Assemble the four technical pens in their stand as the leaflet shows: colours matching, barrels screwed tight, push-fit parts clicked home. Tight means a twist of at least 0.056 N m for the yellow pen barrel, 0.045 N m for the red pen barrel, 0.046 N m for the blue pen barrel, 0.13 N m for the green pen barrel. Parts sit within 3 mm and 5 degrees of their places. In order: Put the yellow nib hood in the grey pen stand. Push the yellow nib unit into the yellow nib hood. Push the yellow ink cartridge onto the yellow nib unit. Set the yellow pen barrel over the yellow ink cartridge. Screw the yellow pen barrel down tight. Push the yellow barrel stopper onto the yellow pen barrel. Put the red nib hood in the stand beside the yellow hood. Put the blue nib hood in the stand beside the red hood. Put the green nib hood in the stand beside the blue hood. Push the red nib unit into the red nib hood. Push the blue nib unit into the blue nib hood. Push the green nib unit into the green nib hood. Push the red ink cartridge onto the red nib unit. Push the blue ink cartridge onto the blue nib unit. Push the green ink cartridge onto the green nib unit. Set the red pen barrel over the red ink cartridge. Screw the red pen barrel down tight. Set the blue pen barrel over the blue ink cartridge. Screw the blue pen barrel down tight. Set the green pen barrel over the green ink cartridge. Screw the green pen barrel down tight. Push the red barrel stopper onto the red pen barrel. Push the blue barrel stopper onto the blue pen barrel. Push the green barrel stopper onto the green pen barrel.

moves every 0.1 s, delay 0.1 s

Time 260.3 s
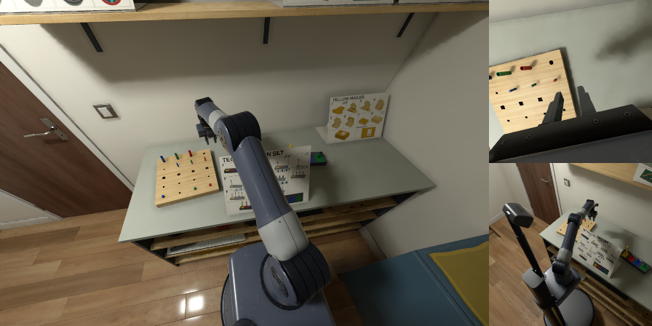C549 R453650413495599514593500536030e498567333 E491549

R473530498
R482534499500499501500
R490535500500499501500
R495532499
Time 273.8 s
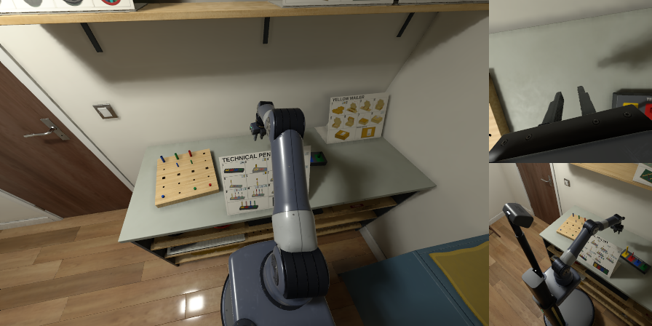C549 R517661434492597522593500535030e528569343 E491549

R448502485501499501500
R448502485502499501500
R448502484502499501500
R448502485502499501500
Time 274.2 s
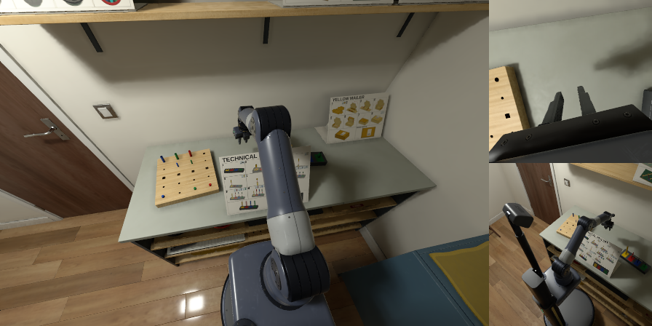C549 R497662428491597524593500536030e517566339 E491549

R448502485
R449503485501499501500
R448502485502499501500
R449502485502499501500
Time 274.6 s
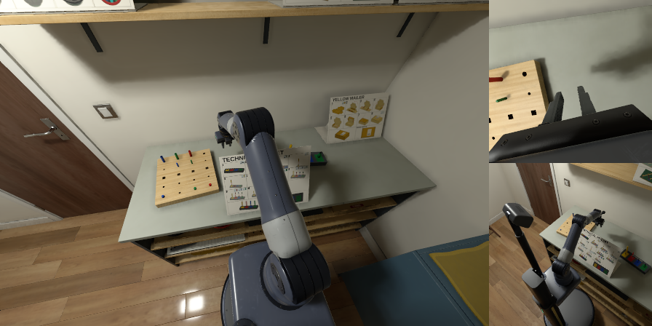C549 R471664420490596526593500538030e506566336 E491549

R449502485502499501500
R449502485502499501500
R448502485502499501500
R449502485501499501500
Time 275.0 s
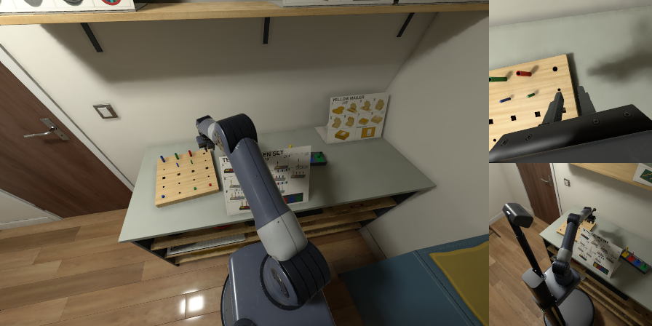C549 R447665414488595529592499539030e494570332 E491549

R449502485501499501500
R449502485502499502500
R450503485502499502500
R452504486502499501500
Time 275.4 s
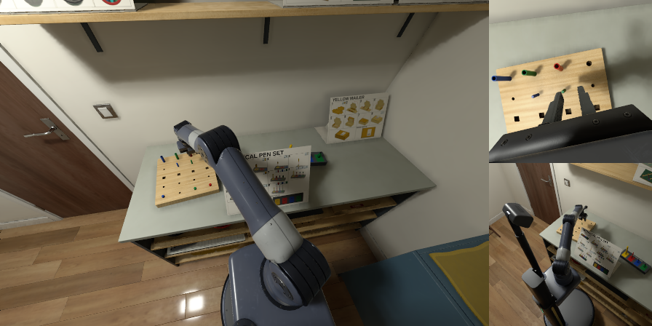C549 R427666408487594530592500540030e482577329 E491549

R457508487
R464512489501499501500
R476513493
R489511496
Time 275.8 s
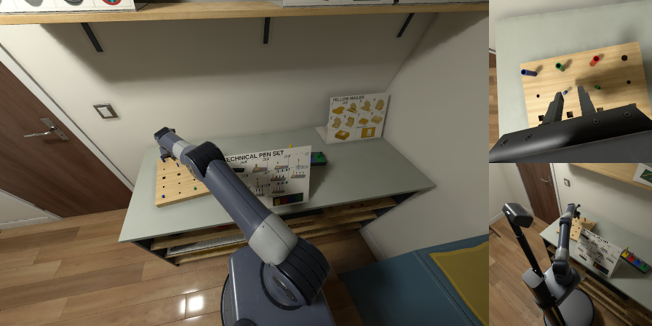C549 R405671401486594532591500541030e472590326 E491549

R497507498
hold
hold
hold
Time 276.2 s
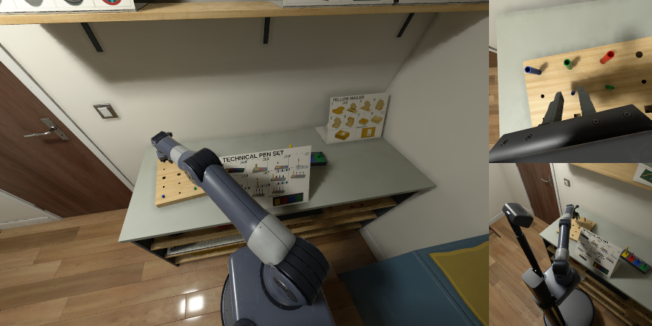C549 R402674401485593532591500541030e470595326 E491549

hold
hold
R503499500
hold
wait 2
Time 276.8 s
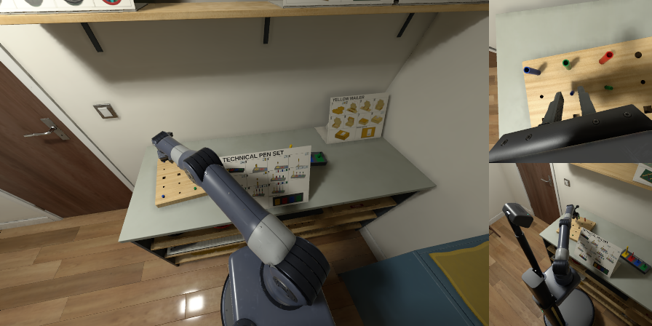C549 R402674401485593532591500541030e471594326 E491549

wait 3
R501508499
R501517499
R501519499
R501514499
